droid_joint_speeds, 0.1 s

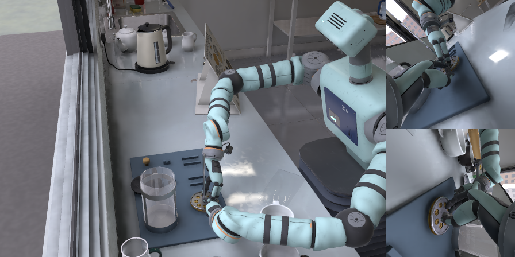R joints 94 33 -76 83 91 -48 -20, 600 72 38, 45 2 -89, -8 100 -2, 16, tips 13 26 105, 20 55 105, 5 54 105. L joints 65 51 -45 70 142 -75 -47, 602 157 10, -2 -33 -94, -15 93 -33, 0, tips 28 -66 79, 24 -92 102, 5 -34 54. Torso joints 151. Base. Camera 866 1031 889, -20 -83 -52, -97 25 -2

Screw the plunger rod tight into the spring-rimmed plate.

[-0.30, -0.50, 0.88, -1.17, 1.90, -1.64, -2.74, 0.90, 0.002, 0.015, 0.003, -0.001, -0.014, 0.003, -0.001, -0.010, 0.001, -0.01, 0.00, 0.00, 0.00, 0.00, 0.00, -0.01, 1.00, 0.000, 0.000, 0.000, 0.000, 0.000, 0.000, 0.000, 0.000, 0.000, 0.003, 0.000, 0.000, 0.00]
